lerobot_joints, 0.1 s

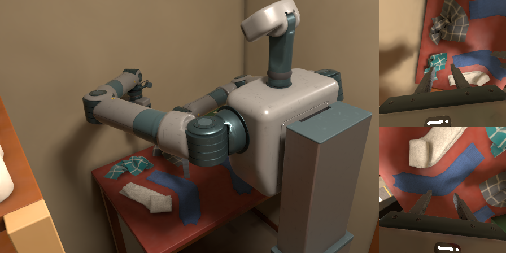R joints 72 7 -93 104 -109 89 39, 470 76 101, 0 0 -100, 86 -52 0, 70. L joints 90 23 -95 71 -89 84 -19, 730 143 211, 0 0 -100, -93 -37 0, 52. Torso joints 795. Base. Camera -520 660 980, 73 -46 -50, -56 -82 -7
{"right_j1.pos": 72.3, "right_j2.pos": 7.5, "right_j3.pos": -93.3, "right_j4.pos": 104.4, "right_j5.pos": -108.8, "right_j6.pos": 88.8, "right_j7.pos": 38.8, "right_grip.pos": 55, "left_j1.pos": 89.5, "left_j2.pos": 22.6, "left_j3.pos": -95.4, "left_j4.pos": 71.4, "left_j5.pos": -88.8, "left_j6.pos": 84.3, "left_j7.pos": -19.4, "left_grip.pos": 40, "t1.pos": 794.8, "forward.pos": 0.0, "left.pos": 0.0, "turn_left.pos": 0.0}

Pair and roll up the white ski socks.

{"right_j1.pos": 73.0, "right_j2.pos": 9.4, "right_j3.pos": -93.6, "right_j4.pos": 107.1, "right_j5.pos": -108.6, "right_j6.pos": 88.1, "right_j7.pos": 33.9, "right_grip.pos": 53, "left_j1.pos": 89.3, "left_j2.pos": 24.3, "left_j3.pos": -95.8, "left_j4.pos": 75.4, "left_j5.pos": -89.6, "left_j6.pos": 84.0, "left_j7.pos": -19.5, "left_grip.pos": 40, "t1.pos": 794.8, "forward.pos": 0.0, "left.pos": 0.0, "turn_left.pos": 0.0}
